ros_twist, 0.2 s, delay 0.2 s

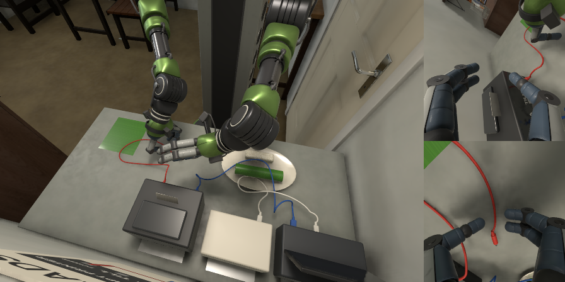R 406 -44 19, 0 0 -100, -95 31 0, 29, tips 0 -23 129, 12 23 130, -12 23 130. L 511 64 186, 43 -83 -36, -48 13 -87, 50, tips 0 34 145, 12 -33 146, -12 -33 147. Base. Camera 701 258 635, -51 -21 -83, -39 92 0

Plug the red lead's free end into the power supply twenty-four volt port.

right_twist: {linear: {x: -0.003, y: 0.002, z: -0.016}, angular: {x: 0.00, y: 0.00, z: 0.00}}
right_gripper: {position: 0.022}
right_thumb: {thumb_x: 0.000, thumb_y: -0.008, thumb_z: 0.011}
right_index: {index_x: 0.000, index_y: -0.003, index_z: 0.005}
right_middle: {middle_x: 0.000, middle_y: -0.003, middle_z: 0.005}
left_twist: {linear: {x: 0.000, y: 0.000, z: 0.000}, angular: {x: 0.00, y: 0.00, z: 0.00}}
left_gripper: {position: 0.050}
left_thumb: {thumb_x: 0.000, thumb_y: 0.000, thumb_z: 0.000}
left_index: {index_x: 0.000, index_y: 0.000, index_z: 0.000}
left_middle: {middle_x: 0.000, middle_y: 0.000, middle_z: 0.000}
cmd_vel: {linear: {x: 0.000, y: 0.000}, angular: {z: 0.00}}
